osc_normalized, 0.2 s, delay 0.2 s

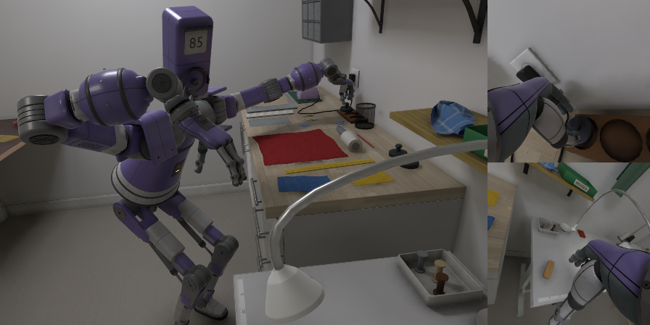R 456 -303 1044, 0 0 -100, 100 0 0, 96, tips 15 -12 123, 21 106 124, 4 106 125, -13 107 122. L 457 809 940, 5 16 -99, -33 -93 -17, 39, tips 15 -20 124, 21 -72 125, 5 -76 125, -13 -72 122. Base. Camera 872 -857 1368, -49 78 -40, 86 50 -8

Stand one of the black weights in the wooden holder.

[0.000, 0.000, 0.000, 0.000, 0.000, 0.000, -1.00, 0.000, 0.000, 0.000, 0.000, 0.000, 0.000, 0.000, 0.000, 0.000, 0.000, 0.000, 0.000, 0.001, 0.003, 0.001, 0.000, 0.000, 0.000, 0.27, 0.000, 0.000, 0.000, 0.000, 0.000, 0.000, 0.001, 0.007, 0.000, 0.000, 0.000, 0.000, 0.000, 0.000, 0.000]
